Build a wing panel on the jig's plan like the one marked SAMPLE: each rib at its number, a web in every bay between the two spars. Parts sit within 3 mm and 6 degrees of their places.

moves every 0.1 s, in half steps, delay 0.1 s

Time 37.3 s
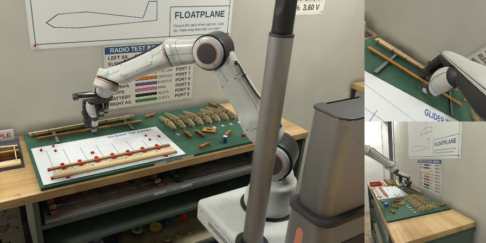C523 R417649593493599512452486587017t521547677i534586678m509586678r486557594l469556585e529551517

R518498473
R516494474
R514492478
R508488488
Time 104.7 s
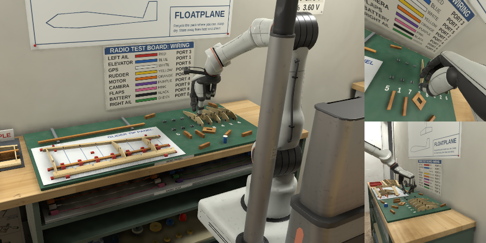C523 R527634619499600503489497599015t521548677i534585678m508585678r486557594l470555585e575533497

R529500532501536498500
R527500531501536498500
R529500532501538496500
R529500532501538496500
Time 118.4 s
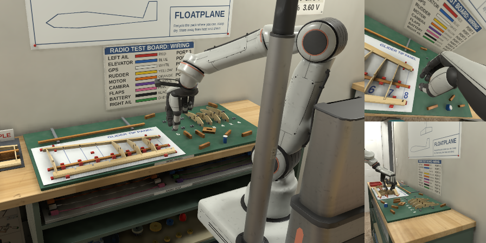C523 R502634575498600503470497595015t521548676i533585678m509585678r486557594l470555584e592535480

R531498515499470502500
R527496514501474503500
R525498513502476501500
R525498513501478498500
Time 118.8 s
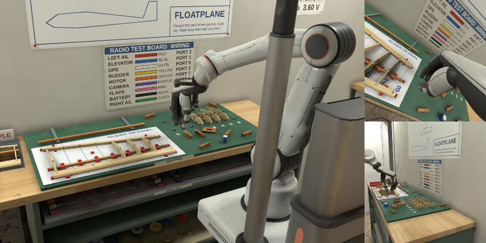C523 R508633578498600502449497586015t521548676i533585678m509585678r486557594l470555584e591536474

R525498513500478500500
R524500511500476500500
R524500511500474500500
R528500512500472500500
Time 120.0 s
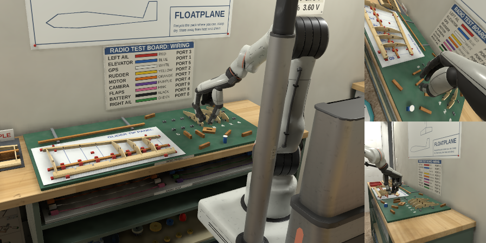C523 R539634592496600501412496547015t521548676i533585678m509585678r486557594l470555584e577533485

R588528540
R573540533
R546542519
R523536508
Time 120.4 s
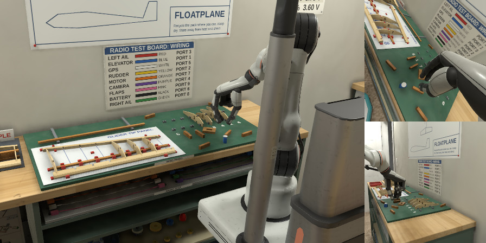C523 R554641600496600501412496547015t521548676i533585678m509585678r486557594l470555584e577533496

R508522501
hold
hold
hold
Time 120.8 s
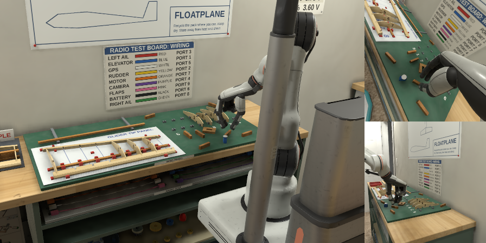C523 R555644600498600501412498547015t521548676i533585678m509585678r486557594l470555584e577533498

hold
hold
R498498499
hold
hold
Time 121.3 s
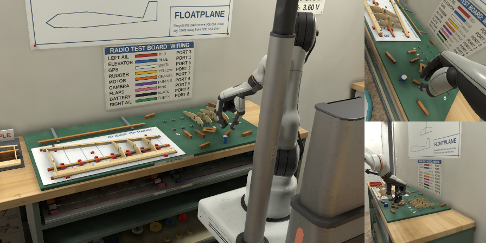C523 R555643600498600501412498547015t521548676i533585678m509585678r486557594l470555584e577533497

R501500498
hold
Rt500497500i500503500m500503500
R501506498502498501500t500496500
R501512496t500497500i500503500
R502514494500498500500
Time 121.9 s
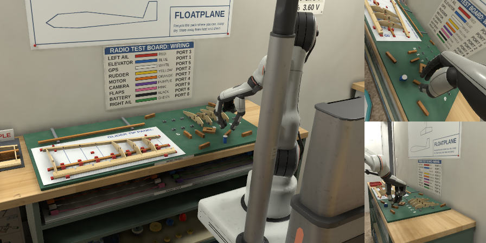C523 R555645599498600501411497546021t521545676i533587678m509588678r486557594l470555584e577533498

R501514496500498500500
R501516498502498501500
R501516498
R501514498
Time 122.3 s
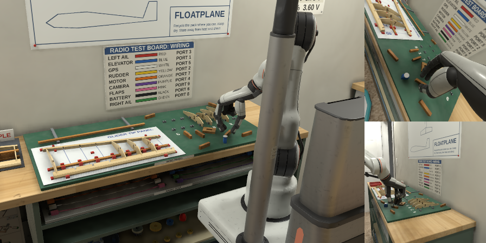C523 R555649599497600502411497545021t521545676i533588678m509588678r486557594l470555584e578533499

R500512500
R500508500
hold
hold
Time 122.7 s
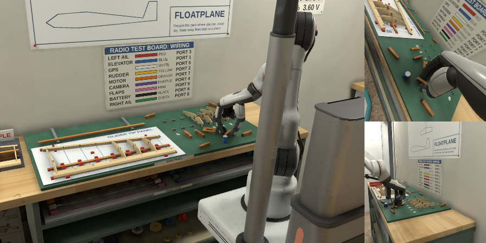C523 R555650599497600502411497545021t521545676i533588678m509588678r486557594l470555584e578533501

hold
hold
R501500498
hold
R500500500
hold
hold
R501500498
R501502498
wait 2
Rt500505500i500494500m500495500
R500500500
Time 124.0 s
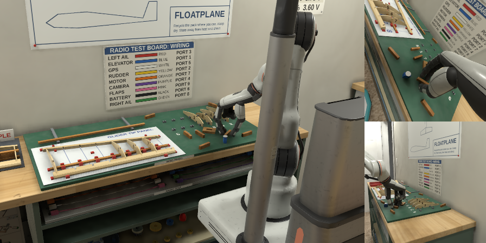C523 R555651599497600502411497545020t521545676i533587678m509587678r486557594l470555584e578533501

Ri500494500m500495500
R500500500t500505500i500494500m500495500
Rt500505500i500494500m500495500
Rt500505500i500493500m500494500
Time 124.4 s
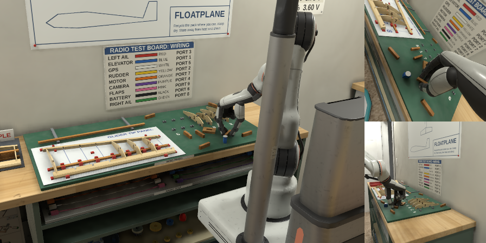C523 R555651599498600502411497545009t521550677i534580679m509581678r486557594l470555584e578533501

Rt500501500i500498500m500498500
Rt500505498i499497498m499498498r500500499l500500499
Rt500507498i499497498r500500496l500500497
Rt500508498i499496499m500497499l501500496
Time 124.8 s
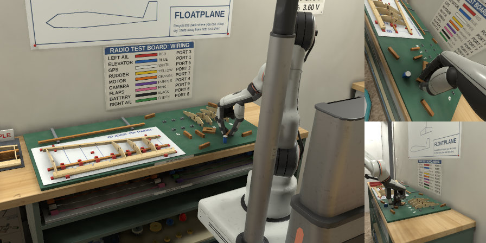C523 R555651599497600502411497545006t521550677i534577678m509579678r486557593l470555584e578533501

Rr500500496l501501496
Rr500500496l501501496
R498490499
R498474499r500501496l500501497
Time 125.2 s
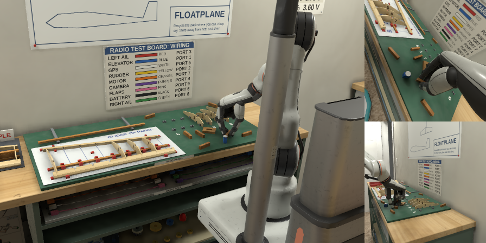C523 R555650599497600502411497545006t521551677i534577679m509579679r486557588l470556579e578533500

R488454498500502500500
R472440496500506500500
R451442493500510500500t501507498m499496498r499502498
R430452488500514500500
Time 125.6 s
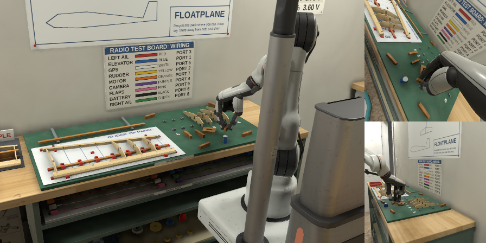C523 R551640598498600502412497548006t521551677i534577679m509579679r486558585l470557576e577533491

R419468484499516502500
R412482483499518502500
R409490482499518502500
R408494478501518503500
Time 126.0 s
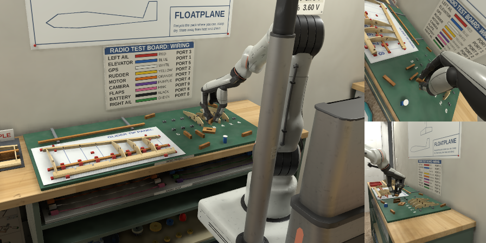C523 R532634595498600501419498559005t521551677i534577679m509578678r486559584l469557576e579534484

R411498475502520501500
R415498470502518501500
R420498467501516503500
R431498467501516503500
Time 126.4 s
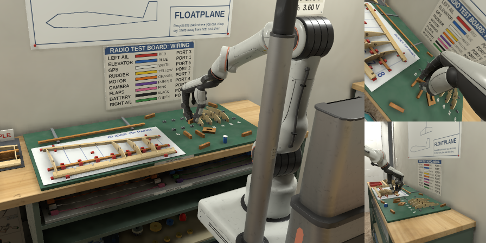C523 R513634590499600502428498570005t521551677i534577679m509578678r486559584l469557576e583534482

R436498464501514503500
R441498464501512503500
R444500461501512504500
R447500458499514504500
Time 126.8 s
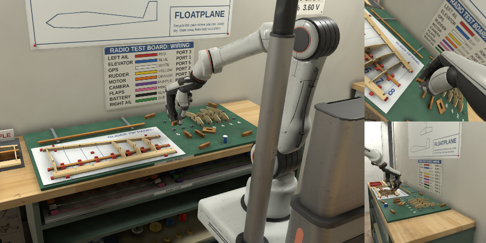C523 R499633582499600503436497577005t521551677i534577679m509578678r486559584l469557576e586534483

R447500451497514501500
R445500446497514501500
R442502443499516502500
R439504440499516502500
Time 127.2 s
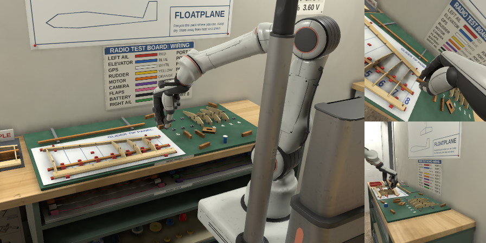C523 R485634570498600503447497585005t521551677i534577679m509578678r486559584l469557576e587534486

R439510438498514499500
R444516442498508499500
R459522455497504501500i499495498m500497499
R475524474
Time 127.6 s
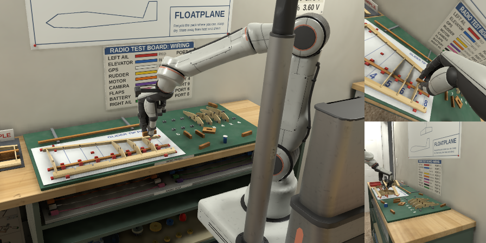C523 R474636559499600503453497588005t521551677i534577679m509578678r486559584l469557576e581533492

R489520490
R499508497
hold
hold
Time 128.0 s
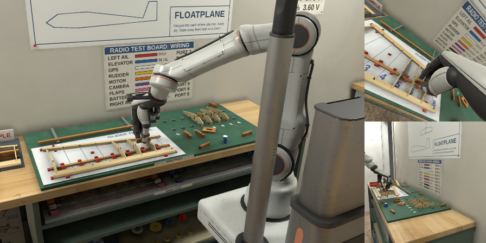C523 R471640556498600502454497589005t521551677i534577679m509579679r486559584l469557576e579533492

hold
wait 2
R504500501
hold
hold
